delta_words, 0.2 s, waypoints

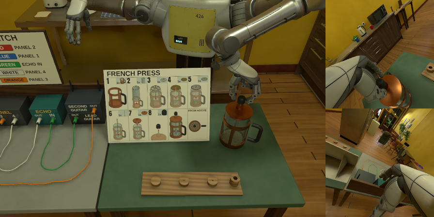R -346 478 1008, 0 100 0, -30 0 -95, 104, tips 9 -10 133, 25 112 135, 7 113 135, -11 113 131. L 272 577 691, 0 100 -1, -96 0 29, 32, tips 15 -26 134, 25 -75 135, 7 -75 135, -11 -43 71. Base. Camera 803, -1 67 74, 100 2 0

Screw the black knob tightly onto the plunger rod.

R right 0 L right 1 up 1 close 1t500500499i500499500m500500501r500500500 B500500500
